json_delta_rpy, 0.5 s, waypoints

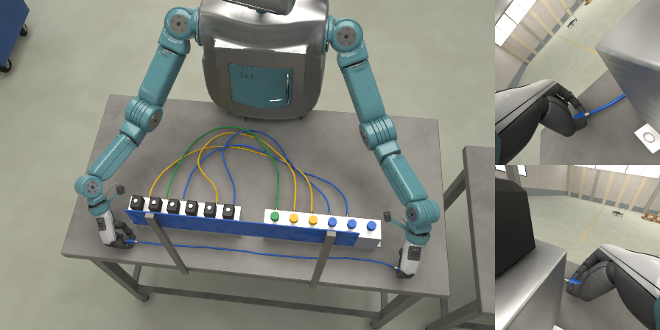R 630 -355 15, 0 51 -86, 100 1 0, 3, tips 16 33 124, 16 59 125, 6 44 64. L 617 479 15, 0 1 -100, -100 -2 0, 1, tips 14 -36 123, 21 -59 125, 7 -44 66. Base. Camera 1034 133 1427, -45 -10 -89, -13 99 -4

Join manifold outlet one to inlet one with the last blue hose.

{"right": {"position": {"x": 0.3, "y": 0.3, "z": 40.7}, "grip": 0.00, "thumb": {"thumb_x": 1.1, "thumb_y": 10.3, "thumb_z": -3.6}, "index": {"index_x": 1.9, "index_y": -10.4, "index_z": -4.0}, "middle": {"middle_x": 0.0, "middle_y": 1.0, "middle_z": -1.2}}, "left": {"position": {"x": 0.2, "y": -0.1, "z": 40.5}, "grip": 0.00, "thumb": {"thumb_x": 6.2, "thumb_y": -21.3, "thumb_z": -8.6}, "index": {"index_x": -1.5, "index_y": 22.8, "index_z": -10.2}, "middle": {"middle_x": 0.0, "middle_y": -1.0, "middle_z": -2.7}}, "base": {"forward": -0.2, "left": 0.1, "turn_left": 0.0}}
